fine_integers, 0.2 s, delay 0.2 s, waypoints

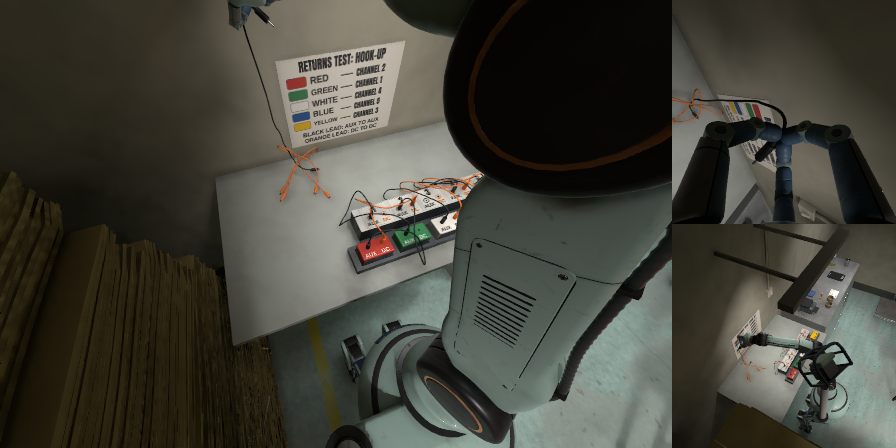R 641 164 1370, 83 -2 -55, 42 -62 66, 0, tips 0 -11 133, 3 3 133, -8 4 132. Base. Camera 39 189 1503, 51 -17 -85, -31 -95 0
64106,16434,136964,22073,10499,11682,13,0,-1132,13263,288,297,13277,-769,414,13211,0,0,0

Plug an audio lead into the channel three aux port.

64258,16177,145028,18589,11915,12272,0,0,-69,12555,-1074,-599,12082,450,-269,12205,11,29,-1
